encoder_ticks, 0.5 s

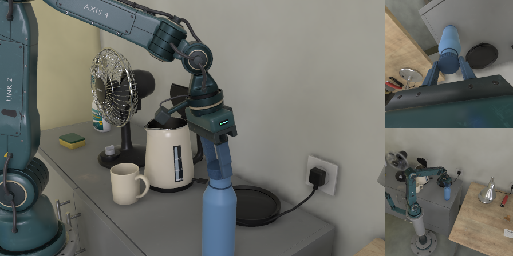R joints 33 4 116 0 48 -22, 320 -211 229, 17 -12 -98, 21 97 -8, 46. Camera -115 -686 536, 58 74 -33, 79 -61 0
2426,2089,3372,2051,2594,1801,46

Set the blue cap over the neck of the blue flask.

2429,2174,3277,2045,2741,1803,36
